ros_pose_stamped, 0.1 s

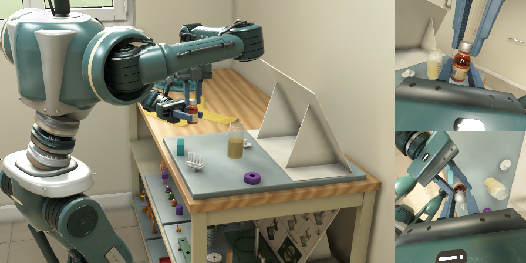R 424 -61 202, -1 -1 -100, 89 -46 0, 25. L 424 -67 152, 0 -100 0, -100 0 1, 35. Base. Camera -643 -1168 692, 65 67 -36, 72 -70 1
right_pose: {position: {x: 0.4244, y: -0.0605, z: 0.2016}, orientation: {x: 0.855, y: 0.519, z: -0.005, w: 0.002}}
right_gripper: {position: 0.0252}
left_pose: {position: {x: 0.4237, y: -0.0670, z: 0.1524}, orientation: {x: 0.504, y: -0.495, z: 0.498, w: 0.503}}
left_gripper: {position: 0.0348}
base: {forward: 0.0000, left: 0.0000, turn_left: 0.000}

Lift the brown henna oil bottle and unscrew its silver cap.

right_gripper: {position: 0.0402}
left_pose: {position: {x: 0.4236, y: -0.0665, z: 0.1527}, orientation: {x: 0.503, y: -0.495, z: 0.498, w: 0.503}}
left_gripper: {position: 0.0282}
base: {forward: 0.0000, left: -0.0001, turn_left: 0.000}
